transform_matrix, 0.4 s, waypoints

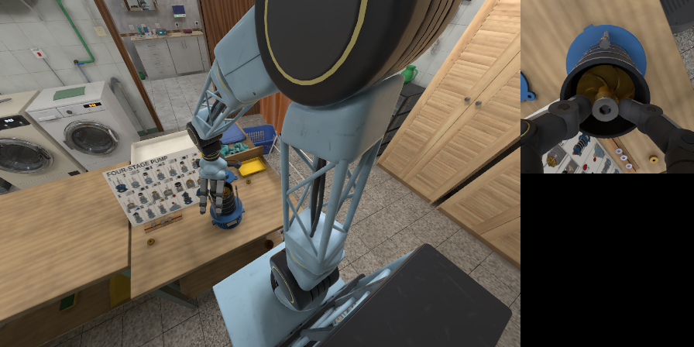R 487 73 1053, 0 0 -100, -79 61 0, 26, tips 0 -28 175, 30 124 157, 0 21 178, -30 125 157. Base. Camera 8 163 1632, 58 -35 -73, -51 -86 0
matrix: -0.608 -0.794 -0.003 0.487 -0.794 0.608 -0.002 0.073 0.004 0.001 -1.000 1.053; gripper: 0.026; thumb: 0.000 -0.028 0.175; index: 0.030 0.124 0.157; middle: 0.000 0.021 0.178; ring: -0.030 0.125 0.157
base: 0.000 0.000 0.000

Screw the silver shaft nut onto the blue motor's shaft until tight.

matrix: -0.974 -0.228 -0.004 0.488 -0.228 0.974 0.000 0.073 0.004 0.001 -1.000 1.053; gripper: 0.006; thumb: 0.000 -0.017 0.172; index: 0.030 0.112 0.167; middle: 0.000 0.008 0.173; ring: -0.030 0.113 0.166
